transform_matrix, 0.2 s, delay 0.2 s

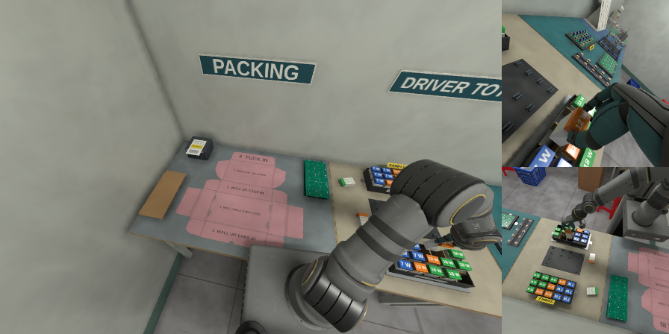R 253 -467 138, 13 2 -99, -8 -100 -3, 21, tips 12 16 104, 13 62 105, 5 36 58. Base. Camera 14 167 753, 62 7 -78, 12 -99 0
matrix: 0.989 -0.082 0.125 0.253 -0.085 -0.996 0.016 -0.467 0.124 -0.026 -0.992 0.138; gripper: 0.021; thumb: 0.012 0.016 0.104; index: 0.013 0.062 0.105; middle: 0.005 0.036 0.058
base: 0.000 0.000 0.000

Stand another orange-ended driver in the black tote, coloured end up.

matrix: 0.993 -0.077 0.094 0.254 -0.081 -0.996 0.045 -0.468 0.090 -0.052 -0.995 0.085; gripper: 0.006; thumb: 0.013 0.025 0.103; index: 0.014 0.053 0.104; middle: 0.005 0.036 0.055
